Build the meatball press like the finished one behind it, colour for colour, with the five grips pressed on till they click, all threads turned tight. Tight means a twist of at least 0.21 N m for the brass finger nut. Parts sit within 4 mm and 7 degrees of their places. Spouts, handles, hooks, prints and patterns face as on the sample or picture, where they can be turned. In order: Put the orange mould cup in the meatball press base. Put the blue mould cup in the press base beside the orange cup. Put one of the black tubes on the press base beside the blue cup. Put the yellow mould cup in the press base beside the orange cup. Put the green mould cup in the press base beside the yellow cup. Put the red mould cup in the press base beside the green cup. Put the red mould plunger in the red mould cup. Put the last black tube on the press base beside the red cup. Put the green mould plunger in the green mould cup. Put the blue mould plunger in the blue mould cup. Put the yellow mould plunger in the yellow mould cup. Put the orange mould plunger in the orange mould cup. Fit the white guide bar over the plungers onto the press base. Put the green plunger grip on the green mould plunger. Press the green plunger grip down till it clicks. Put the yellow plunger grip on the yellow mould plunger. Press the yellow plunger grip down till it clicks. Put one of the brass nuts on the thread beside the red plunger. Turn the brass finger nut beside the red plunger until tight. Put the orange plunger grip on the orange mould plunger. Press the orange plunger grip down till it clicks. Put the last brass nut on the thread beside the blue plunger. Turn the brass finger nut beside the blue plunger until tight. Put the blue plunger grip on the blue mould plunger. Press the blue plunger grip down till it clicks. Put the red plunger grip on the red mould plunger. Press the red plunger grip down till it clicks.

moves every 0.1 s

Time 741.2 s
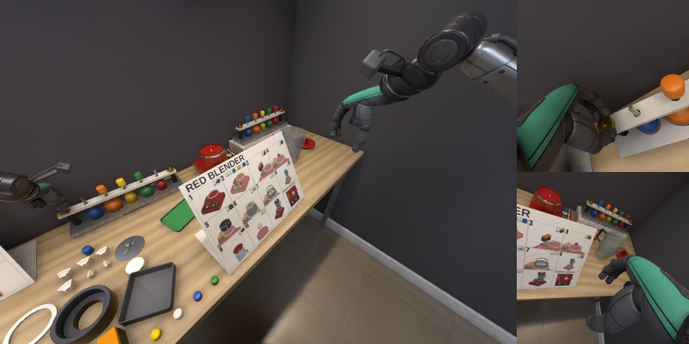C539 R561553344500600500474500597063t515507625i524585625m506585625r490540566l478539559e622540266 L340618340500600499571500429021t521470624i524435624m505434624r490458556l478459551e381558242 E500536

L497498498501528500500
L497499498501531500500t488487496i500503500m501507498r500499499
L495499497501534501500i500501500m501508497
L494499498500536501500
L493499497500535501500
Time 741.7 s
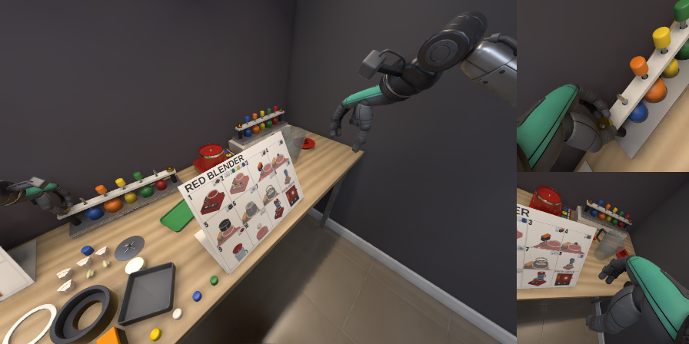C539 R561553344500600500474500597063t515507625i524585625m506585625r490540566l478539559e621540266 L340618341500600500531500405017t522468623i524438624m506433625r490457556l478458551e381559243 E500536

L494500498501531500500
L496500500501523500500m500507497
L497500500500514500500t494494498i500502500m500504499
Lt499500500i500501500m501500500
L497500500500499501500t498501500i500500499m500499500
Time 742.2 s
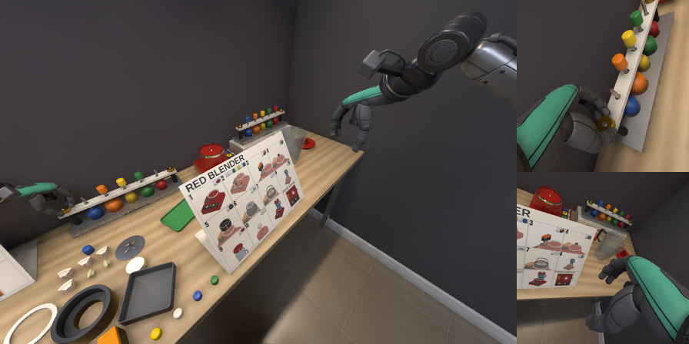C539 R561553344500600500474500597063t515507625i524585625m506585625r490540566l478539559e621540266 L339618340501600500492500400022t522471624i524435625m506433625r490457556l478458551e385561252 E500536

L497499499500492501500t497501500i500499500m500498500
L497498499500483500500t497501500i500498500m500497500
L498498499500473500500t497501500i500498500m500497500
L500498500500466500500t496505500i499495500m500497500r500501504l500501503e488484476
L502498501501464500500t494506499i499494500r500501503
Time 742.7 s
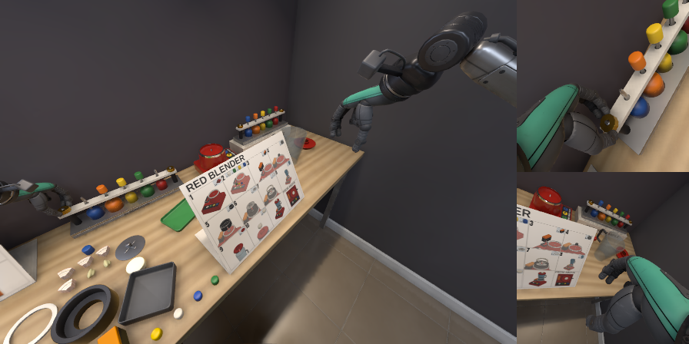C539 R561553344500600500474500597063t515507625i524585625m506585625r490540566l478539559e622540266 L339618340500600499519499402029t520474624i524432625m506430625r490457556l478458551e382558243 E500536

L501499501501465499500t495505500i499496501r500502506l501502506
L501499501500467499500t498502500i500499500m500499500r500501504
L500500500500469499500i500501500l500500503
L500499500500470500500t500499500r500500502l500500502
L500499500500471500500r500500502
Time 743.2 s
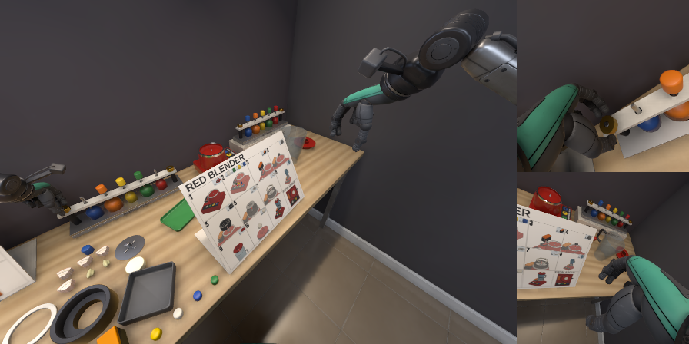C539 R561552344500600500474500597063t515507625i524585625m506585625r490540566l478539559e622540266 L339617340500600500569500427037t515480624i523427625m506428625r490459562l478460557e381556242 E500536

L500499500500471500500r500500502l501501502
L500500500500470500500r500500502
L500501500500468500500
L501502500500470500500r500500501
L501503500499476500500
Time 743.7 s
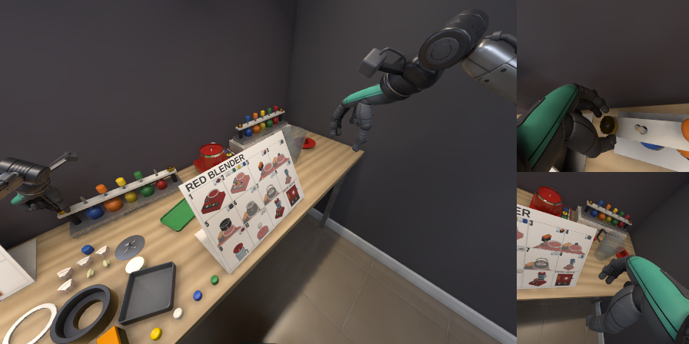C539 R561552344500600500474500597063t515507625i524585625m506585625r490540566l478539559e622540266 L339617340500600501597500476036t515479624i523428625m506428625r490460565l479461559e386562251 E500536

L501502500499484500500
L501501500500492500500
hold
hold
hold
L500500500
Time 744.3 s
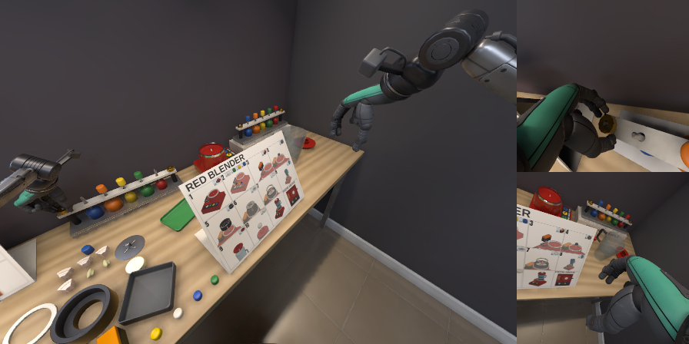C539 R561552344500600500474500597063t515507625i524585625m506585625r490540566l478539559e622540266 L339618340500600500600500491036t515479624i523428625m506428625r490460566l479461560e388564255 E500536

L499501500499500499500t500498500i500501500m500502500
Lt500492500i500507500m500508500
Lt500497500i500501500m500501500
Lt501483496i499507499m500507498r500500499l500499498
Lt503469489i498513496m499512495r500500497l501500497
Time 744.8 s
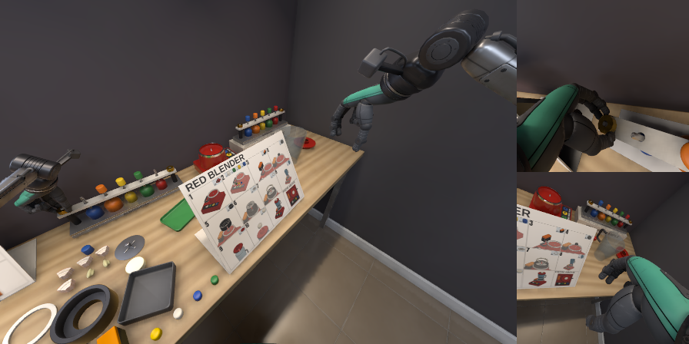C539 R561552344500600500474500597063t515507625i524585625m506585625r490540566l478539559e622540266 L339618340501600499600499491028t515475624i523431625m506432625r490460566l479461559e388564256 E500536

Lt505460481i498520493m499518492l501500497
L499499500501502501500r500500497l501500497
L498499500501511501500t505461481i498521493m500517493r500500497
L498498500500521500500l500500498
L498498500500527500500r500500497l500500498
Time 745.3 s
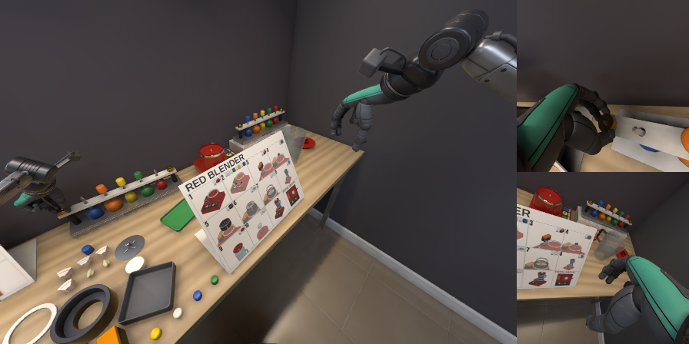C539 R561552344500600500474500597063t515507625i524585625m506585625r490540566l478539559e622540266 L339618340500600499597500478021t518471624i524434625m505436624r490460561l479461555e386563252 E500536

L499499501501526500500t501461480l500499498
L499499502501518500500t498462481m500514493r500499497l500499498
Lt495463483i497520493m501512494l500499498
Lt493464483
Lt493465484i497519493r500499499l500499499
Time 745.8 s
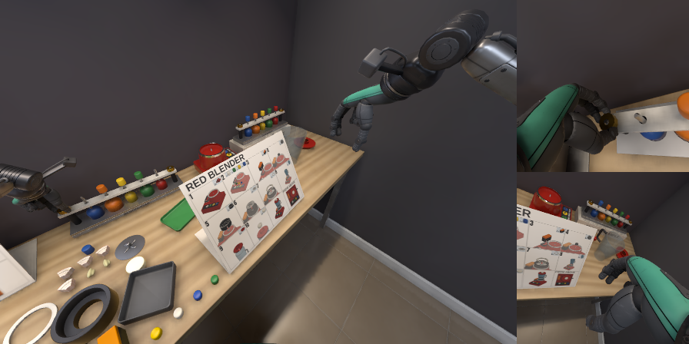C539 R561552344500600500474500597063t515507625i524585625m506585625r490540566l478539559e622540266 L339618340500600499589499455019t523470623i525434625m505438624r490459557l478459552e383561247 E500536

Lt492466485i497518494m501511495
L500498503501506500500t491468486i497517494m501510495r499499499
L500499503501516500500t490468486r499499499
L500499503501518500500t489469487m501509496
L500499503501512500500i497516495
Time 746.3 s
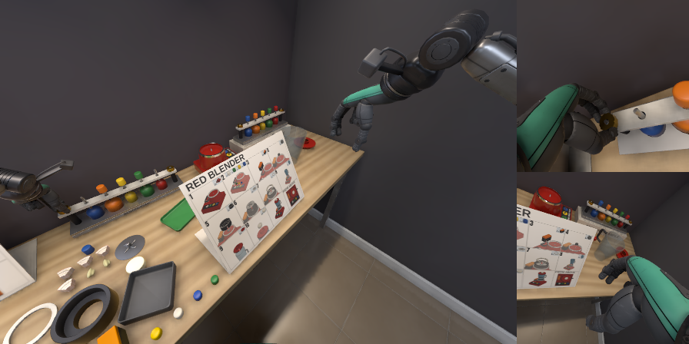C539 R561552344500600500474500597063t515507625i524585625m506585625r490540566l478539559e622540266 L339618340500600499582500443020t522471624i525434625m505438624r490458556l478459551e382559244 E500536

Lt489469487
hold
Lt489468486
L500499503501503499500t489467485i497517494
L500499503501510499500
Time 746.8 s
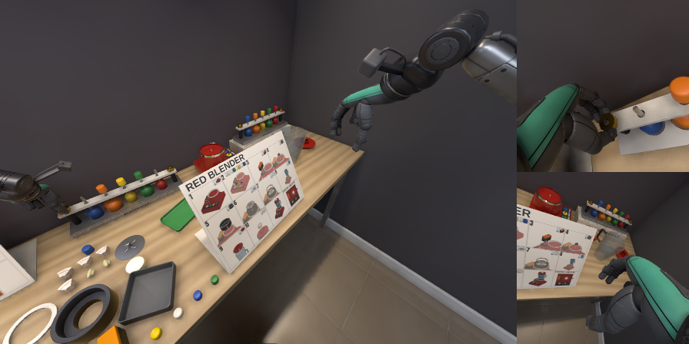C539 R561552344500600500474500597063t515507625i524585625m506585625r490540566l478539559e622540266 L339618340500600499580500440020t521471624i524433625m505438624r490458556l478459551e382559244 E500536

L500499503501517500500t489467485i497518494m501510495
L500499503501515500500
Lt489466484m502511495
hold
hold
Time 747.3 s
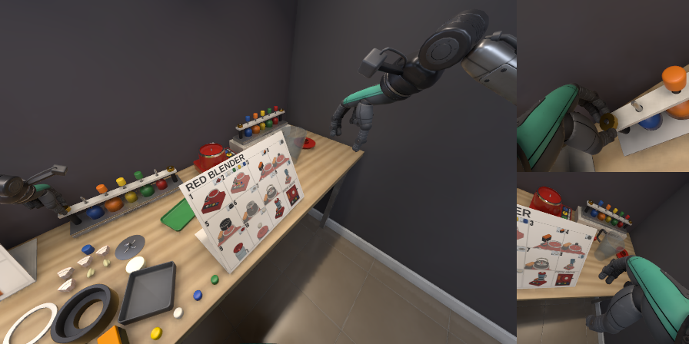C539 R561552344500600500474500597063t515507625i524585625m506585625r490540566l478539559e622540266 L339618340500600499570499429020t520471624i524433625m505438624r490458556l478459551e381557242 E500536

L501499503501511500500
L501499503501518500500
L501499503501516500500
Lt491464484i497522493m501512495
Lt515479492i497519494m499511495
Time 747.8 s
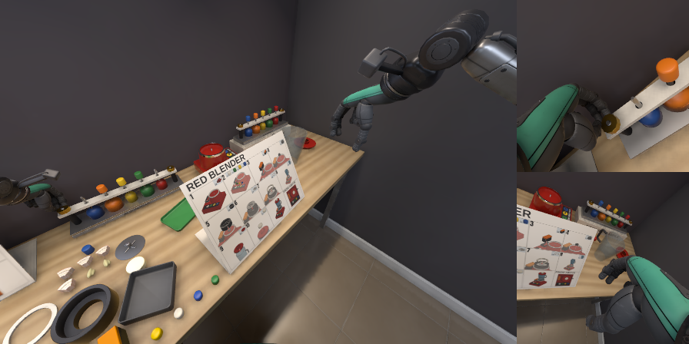C539 R561552344500600500474500597063t515507625i524585625m506585625r490540566l478539559e623540266 L338618340500600500558500418000t504447614i523439624m507441623r490458556l478459551e382557241 E500536

Lt513496501i498512496m499509497
Lt512503504i499507498m499507498r500499499
L505498498t511509506i500504500m499505499l500499499
L505496499t510511506i500503500m499504499
L505493500t509512507i500502500
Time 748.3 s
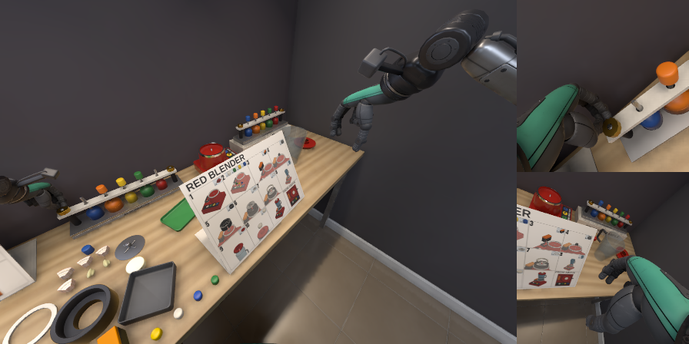C539 R561552344500600500474500597063t515507625i524585625m506585625r490540566l478539559e622540266 L338617340499600500557501418000t506449617i524440625m506441625r490457555l478458550e381556241 E500536

L505490500t509511506m500503499r500500501l501501501
L504490500t509511506i500502500m500502500r500501503l501501502
Lt504510503i500497501m500497501r500501504l501502503
Lt502510502i500495501m500494501r500502505l501502505
L500500500l500501504
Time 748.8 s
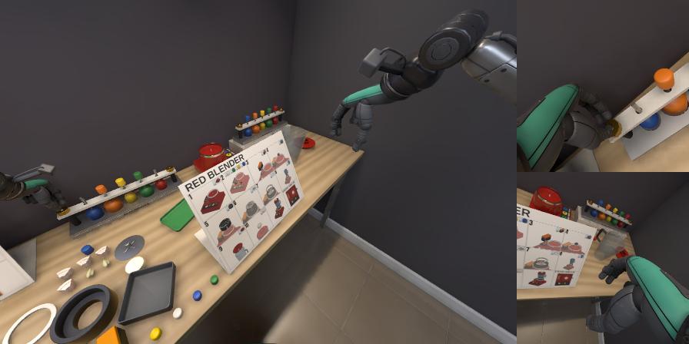C539 R561552344500600500474500597063t515507625i524585625m506585625r490540566l478539559e622540266 L339614340500600500557500418010t515465624i523440625m506440625r490458560l479460554e380555240 E500536

Lr500503504
Lr500502503l500500502
Lr500501503
Lt500502500i500498500m500498500l500500502
Lt500508500i500492500m500493500r500499501
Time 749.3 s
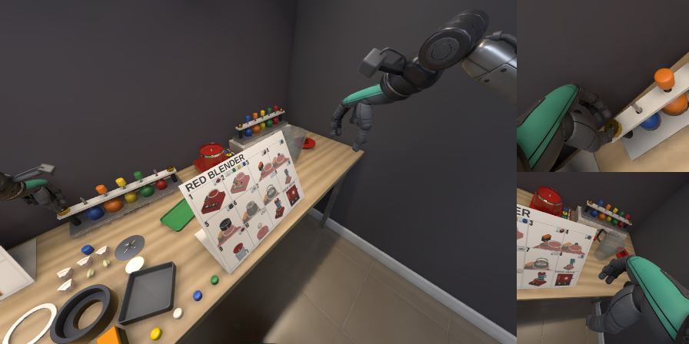C539 R561552344500600500474500597063t515507625i524585625m506585625r490540566l478539559e622540266 L339614340500600500557500418019t515470624i523437626m506436625r490461565l478460558e380555240 E500536

Lt500510500i500490500m500491500r500499501
Lm500493500r500499501l501500501
hold
hold
Ll500501501
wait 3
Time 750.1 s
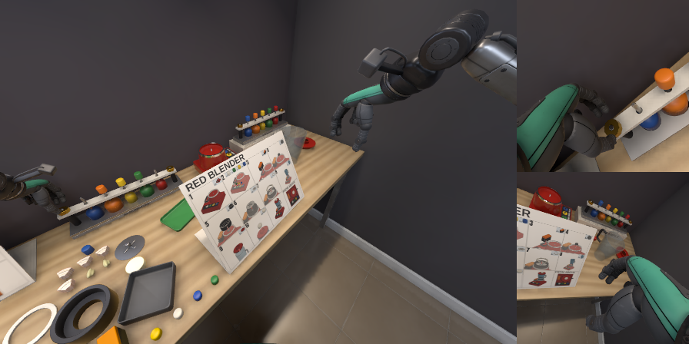C539 R561552344500600500474500597063t515507625i524585625m506585625r490540566l478539559e622540266 L339614340500600500557500418037t515479624i523427626m506428625r490460566l479461560e380555240 E500536

L501500498e498495500
L502501497
L502503497
L501508498
L500509500
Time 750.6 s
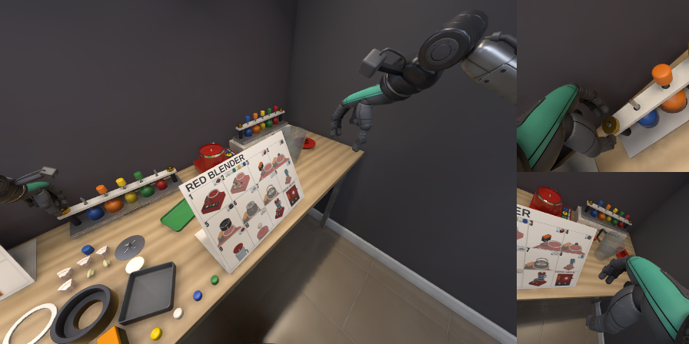C539 R561552344500600500474500597063t515507625i524585625m506585625r490540566l478539559e622540266 L340615339500600500557500418037t515479624i523427626m506428625r490460566l479461560e380553239 E500536

L500508501
L500504500
hold
hold
hold
L500501500
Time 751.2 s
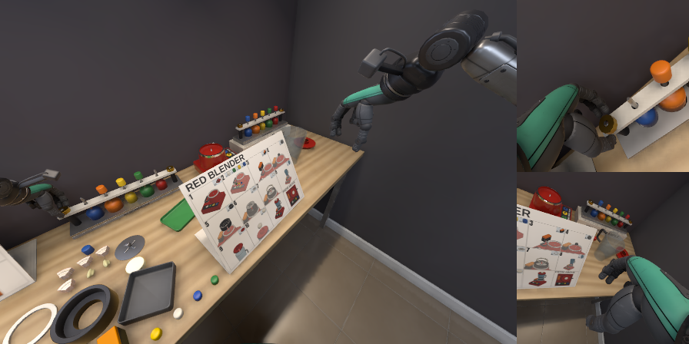C539 R561552344500600500474500597063t515507625i524585625m506585625r490540566l478539559e622540266 L340618339500600500557500418037t515479624i523427626m506428625r490460566l479461560e380554240 E500536

L500502500500497500500
L500501500500483499500
L500499500499467499500
L500499500499458500500
L501500501500458501500
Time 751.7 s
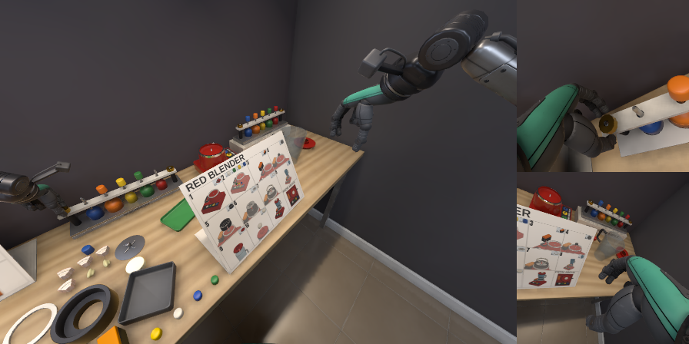C539 R561552344500600500474500597063t515507625i524585625m506585625r490540566l478539559e622540266 L340618339501600500583499444037t515479624i523427626m506428625r490460566l479461560e382558243 E500536

L501500501500472501500
L501500500500488500500
L499499499
Lt500497500i500504500m500502500
Lt500495500i500506500m500508500
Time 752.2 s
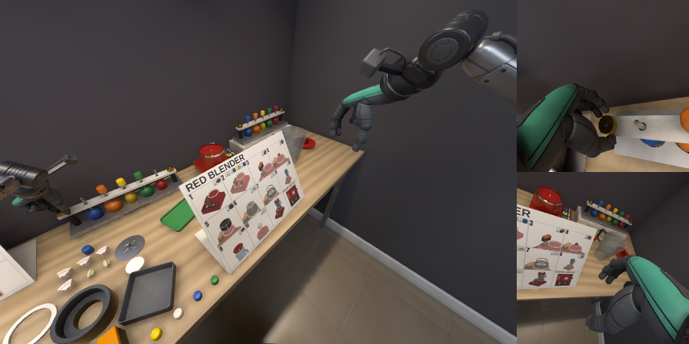C539 R561552344500600500474500597063t515507625i524585625m506585625r490540566l478539559e622540266 L340618339500600500594500466035t515479624i523428626m506428625r490460566l479461560e384561248 E500536

Lt500495500i500506500m500505500
Lt500495500i500506500m500505500
Lt500496499i500502499m500501499
Lt502483495i499508497m500508497r500500498l500500498
Lt504467487i498516494m499514493r500500497l501500497
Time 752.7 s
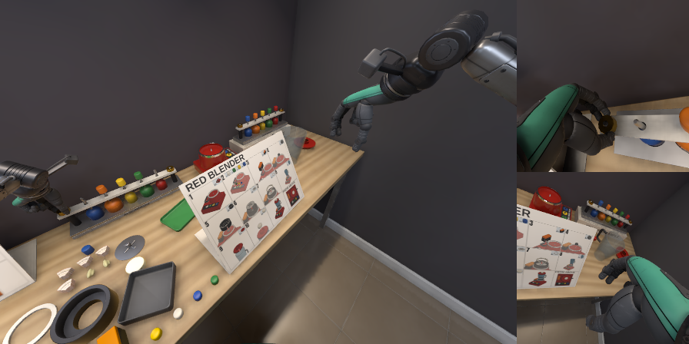C539 R561552344500600500474500597063t515507625i524585625m506585625r490540566l478539559e622540266 L340618339500600500594500466023t515473624i523435625m506436624r490460565l478461559e384561248 E500536

Lt505459480i497521492m499518491r500500497
L500499500500502500500m499517492r500500497l501499497
L499500500500514500500t505460481i497522492m499518492r500500497
L499500500500528500500m499519492r500500497l501500498
L499500500500537500500m500517492r500500497l500500498
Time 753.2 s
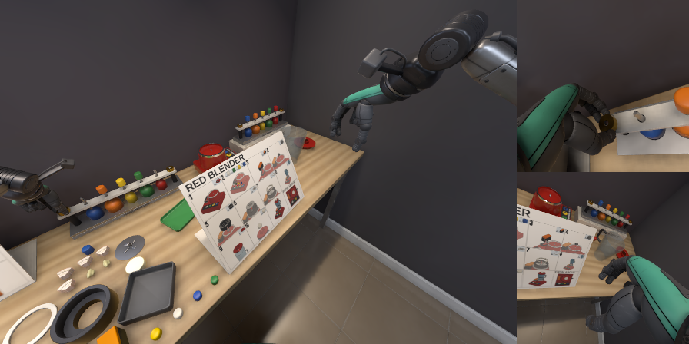C539 R561552344500600500474500597063t515507625i524585625m506585625r490540566l478539559e622540266 L339618339500600499583499444020t519472624i522434625m505438624r490460560l479460555e382559244 E500536

L500500501500536500500t501463483i498521492m501514493l500500498
L501500502501524500500t496467486i499520493m501511495r500499497l500500498
L502500502501511500500t491470488i499518494m500508496l500499498
Lt487472489i499518494m500506497
Lt486474490i498517494m501505498r499499499
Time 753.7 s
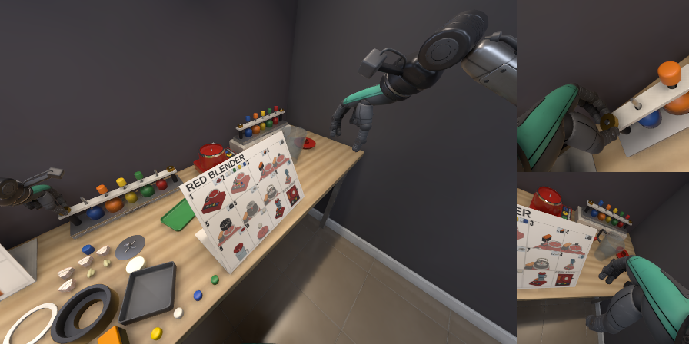C539 R561552344500600500474500597063t515507625i524585625m506585625r490540566l478539559e622540266 L339618339500600500565500424019t525471624i523434625m504441623r490459557l479459552e380556240 E500536

Lt485476491i499516495l500499499
L502500503500497499500t485476491m502504498r500499499
L502500503500492499500t485476491r500498499
L502500503501491500500t494488497i498508498m501502499r500499500
L502500503501495500500t502499500i499500500m500501500r500501501
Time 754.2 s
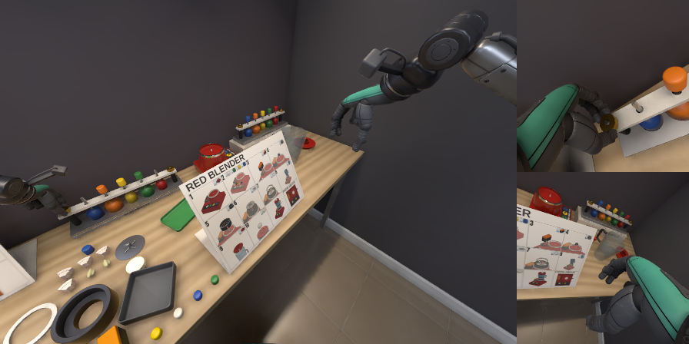C539 R561552344500600500474500597063t515507625i524585625m506585625r490540566l478539559e622540266 L339618339500600500572500430021t520473624i524434626m505439624r490458556l478458551e381556241 E500536

Lt503500500i499499500m499500500l500500501
Lt503500499i500498500m500499500
Lt502501499i500497500m500498500
Lt501501499i500497500m500497500
Lt497505500i500495500m501491500r500501502l501502502
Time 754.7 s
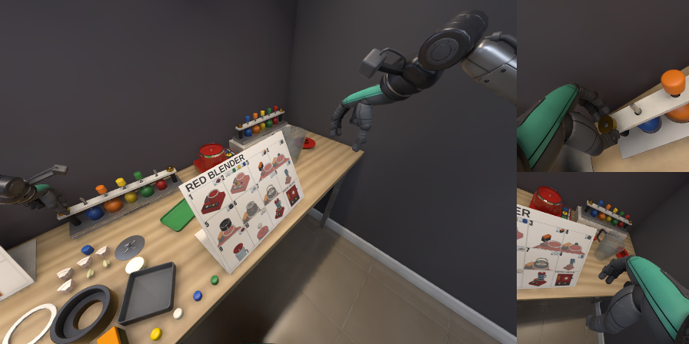C539 R561552344500600500474500597063t515507625i524585625m506585625r490540566l478539559e622540266 L340618339500600500572500430027t523475624i524431626m504436624r490459557l478459552e381557241 E500536

Lt494504501i500497500m501490501l500501503
Lt494503501m502493501r500501506l500500504
Lt495501500r500500504l500500503
Lm501500500r500500503l500500503
Lr500500502
Lr500500502
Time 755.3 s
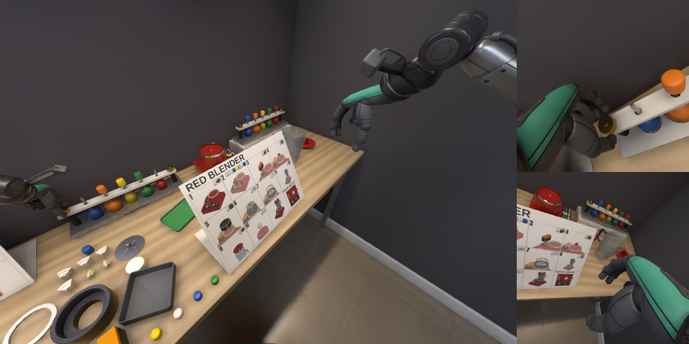C539 R561552344500600500474500597063t515507625i524585625m506585625r490540566l478539559e622540266 L340618339500600500572500430037t516479624i524428626m506427625r490460563l478460557e381557241 E500536

Lr500500503l501501502
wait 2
L500499499
L500498499500497500500
L500498500500486500500
L501499500499475500500
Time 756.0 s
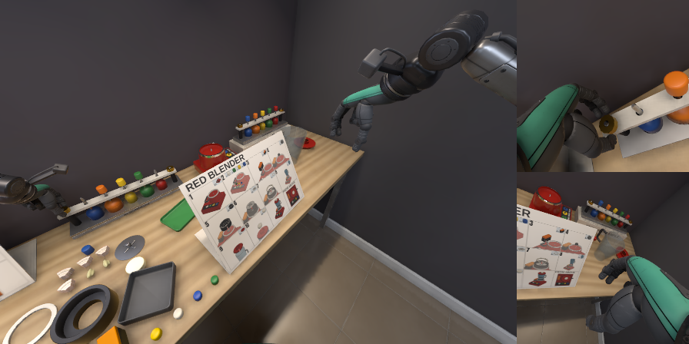C539 R561552344500600500474500597063t515507625i524585625m506585625r490540566l478539559e622540266 L339618339500600500576500436037t516479624i524428626m506427625r490460566l479461559e381557242 E500536

L501500500499479500500
hold
hold
Lt499498500i500504500m500503500
Lt499492500i500506500m500508500
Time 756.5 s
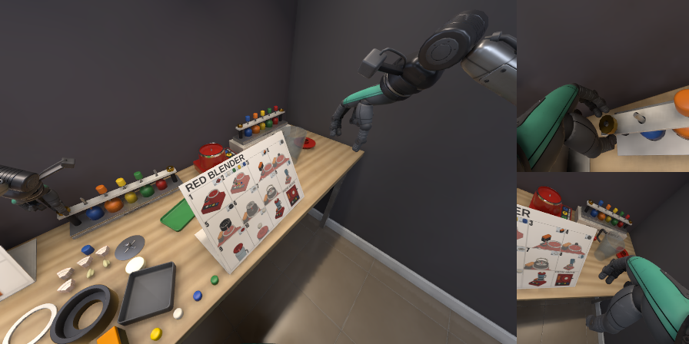C539 R561552344500600500474500597063t515507625i524585625m506585625r490540566l478539559e622540266 L340618339500600500587500451036t515479624i524429626m506428625r490460566l479461559e382559245 E500536

Lt500490500i500506500m500505500
Lt500496500i500506500m500505500
Lt501494499i499505499m500503499
Lt502478493i498512496m499511496r500499498l500500498
Lt505463484i497519493m499517492r500500497
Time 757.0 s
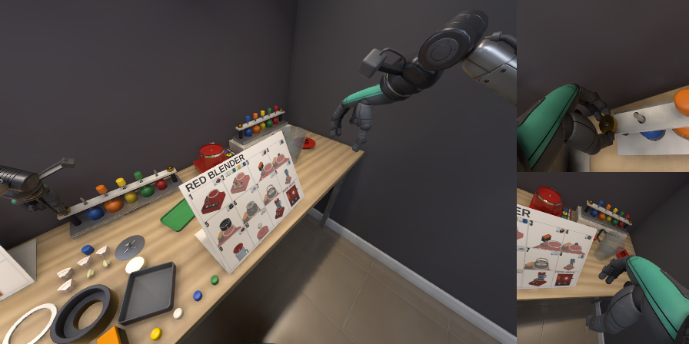C539 R561552344500600500474500597063t515507625i524585625m506585625r490540566l478539559e622540266 L340618339500600499587500451023t515473624i524434626m506435625r490460566l479461559e382559244 E500536

Lt506459479i497522491m499518491r500500497l501500497
L500499500501502500500t506458479i496523491m499519491r500500497
L500500501501514500500t505459480r500500497l501499498
L499500500500528500500t505462482m501517492r500500497l500500498
L499500500500537500500t504465485i498521493m502514494r500500497l500500498
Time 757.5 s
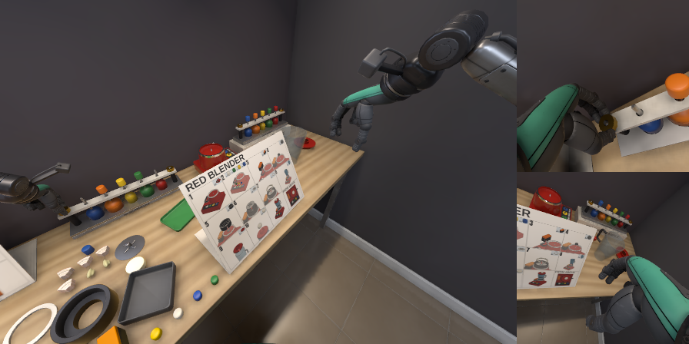C539 R561552344500600500474500597063t515507625i524585625m506585625r490540566l478539559e622540266 L340618339500600500577500436020t518471624i522434626m503438624r490460561l479460555e381557242 E500536

L500500501500536500500t500469487i499519494m502511495r500500497l500500498e496489493
L501500502501524500500t494472489i499518494m501508496r500499497l500499498
Lt489477491i498516495m502505498l500499498
Lt485480493i498514496m502503499
Lt483481493m502502499r499499499l500499499
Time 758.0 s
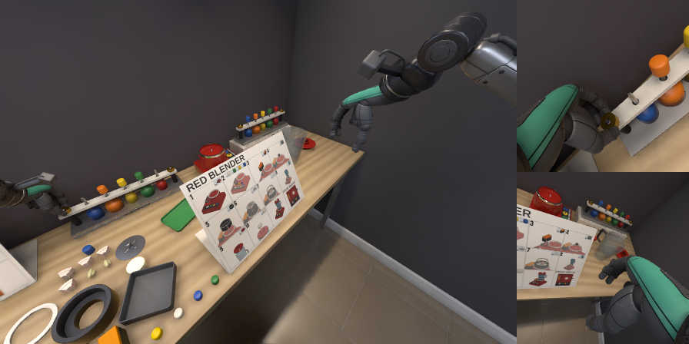C539 R561553344500600500474500597063t515507625i524585625m506585625r490540566l478539559e622540266 L339618339500600500552500415019t525471624i525433626m505440624r490459557l478459552e380555240 E500536

Li497515495l500499499
Lt494491498i499508498m501501500
Lt501500500i501500500m500501500r501501501l500501501
Li500499500m500499500l500501501
Lt500501500i500498500m500498500
Lt499501500i500497500m500497500
Lt499502500i500497500
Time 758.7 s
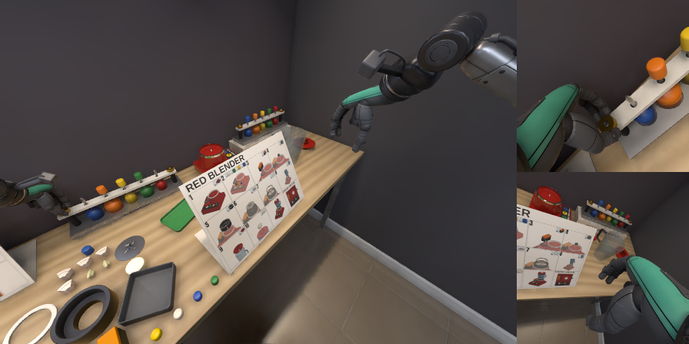C539 R561553344500600500474500597063t515507625i524585625m506585625r490540566l478539559e622540266 L339618339500600500551500414024t526473624i525431626m504437624r491460558l478459552e380555240 E500536

Lt495506500i500495500m501491500r500501502l501501502
Lt493505500i499497499m501490500r499499504l501502503
Lt492503500m502492500r499500505l501501505
Lm501498501r500501503
Lt496501500r500501503l500500503
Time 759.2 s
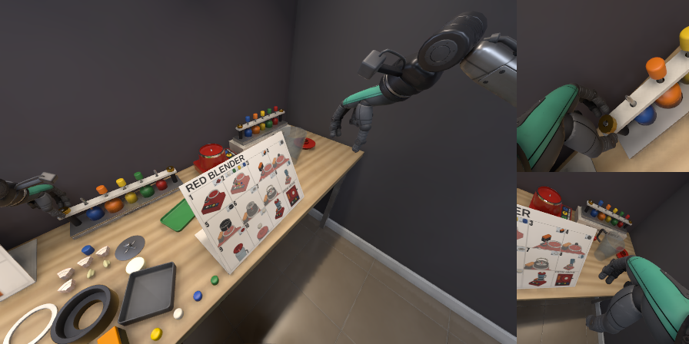C539 R561553344500600500474500597063t515507625i524585625m506585625r490540566l478539559e622540266 L340618339500600500551500414036t518479624i524427625m506427625r490460563l479461557e380555240 E500536

Lr500500502
Ll500500502
Lt499500500r500500502
Lr500500502
hold
Lr500499500
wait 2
L500500500500499500500
L500499500500492500500
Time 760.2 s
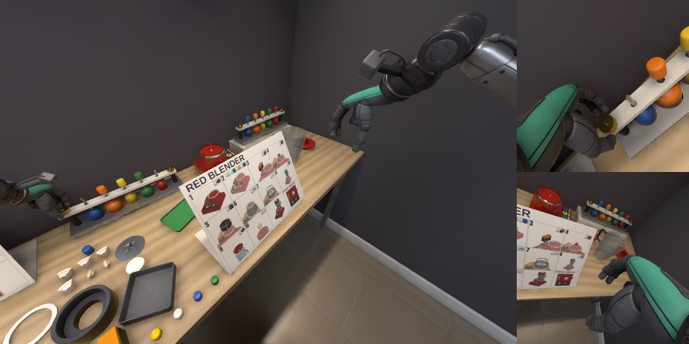C539 R561553344500600500474500597063t515507625i524585625m506585625r490540566l478539559e622540266 L339618339500600500551500414037t515479624i524427625m506428625r490460566l479461560e380555240 E500536

L501499500500483500500
L501499500499472500500
L501500500499464500500
L500499501500460500500
L500499501500461500500
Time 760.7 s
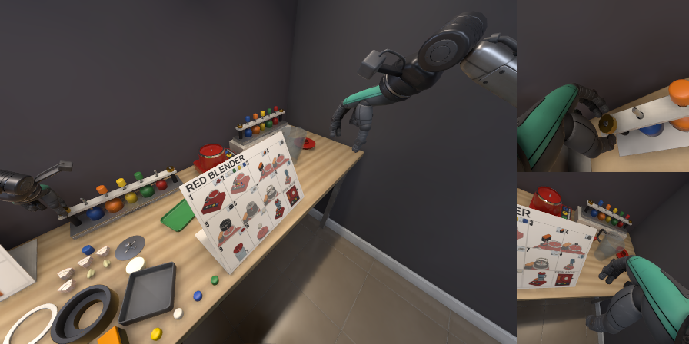C539 R561553344500600500474500597063t515507625i524585625m506585625r490540566l478539559e622540266 L340618339500600500585500447037t515479624i524427625m506428625r490460566l479461560e382558244 E500536

L500500500500466500500
L501501500499474500500
L500500499499485500500
hold
L500500499
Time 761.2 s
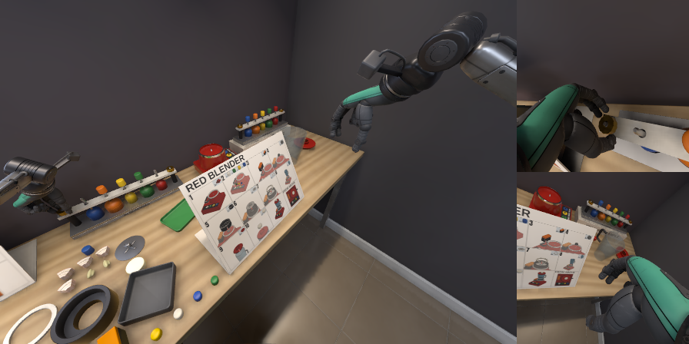C539 R561553344500600500474500597063t515507625i524585625m506585625r490540566l478539559e622540266 L340618339500600500598500483037t515479624i524427625m506428625r490460566l479461560e386563252 E500536

Lt500498500i500502500m500503500
Lt500492500i500507500m500505500
Lt500490500i500510500m500505500
Lt500496500i500504500m500505500
Lt500502500i500504500m500505500
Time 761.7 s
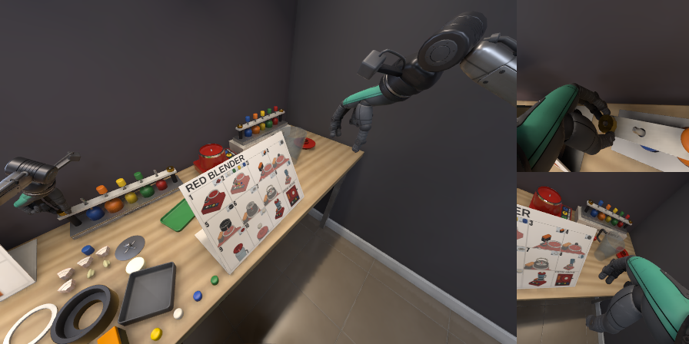C539 R561553344500600500474500597063t515507625i524585625m506585625r490540566l478539559e622540266 L340618339500600500598500482025t515474625i524434625m506433625r490460566l479461560e386563252 E500536

Lt502484496i499507498m500507497r500500499l500500499
Lt504468488i498515495m499513494r500500497l500500497
Lt506456479i497520492m499518491l501500497
L500499500500502501500r500500497
L499499500500514501500t507458479i496521491m500519491r500500497l501499498
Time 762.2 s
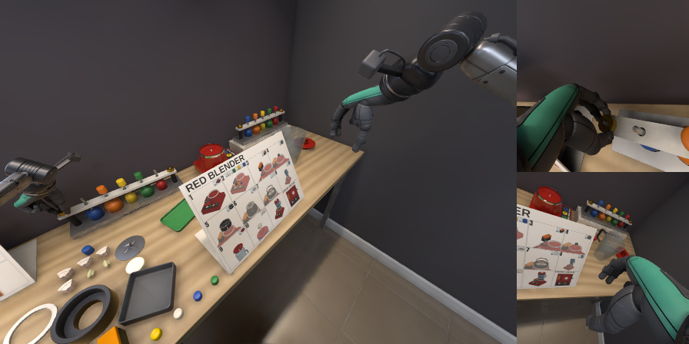C539 R561553344500600500474500597063t515507625i524585625m506585625r490540566l478539559e622540266 L340618339500600499598500480020t514471624i524436625m505436624r490460562l479461556e386563252 E500536

L499499500500528500500t506460481i496521492m500518492l500500498
L499499501501537500500t505463483i497520493m500516493r500500497l500500498
L500499501501536500500t502466486i498517494m499512494l500500498
L501499502501524500500t498470489i499515495m500508496r500499497l500499498
L501499503501511500500t494474491i499514496m500505498l500499498
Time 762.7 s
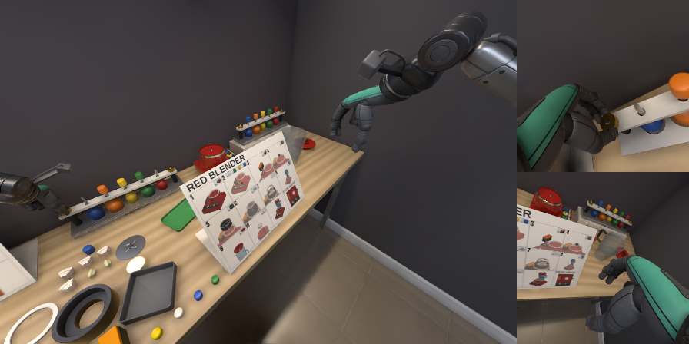C539 R561552344500600500474500597063t515507625i524585625m506585625r490540566l478539559e622540266 L339618339500600500578500437020t523471624i523433626m506440624r491459558l479460553e381558242 E500536

Lt491477492i500514496m500504498r499499498l500499498
Lt490479493i500513497m500502499
Lt489480493i499514496r499499499l500499499
L501500502500506500500t490478492m501504498
L501500502500514500500t491477492m501506498r500498499
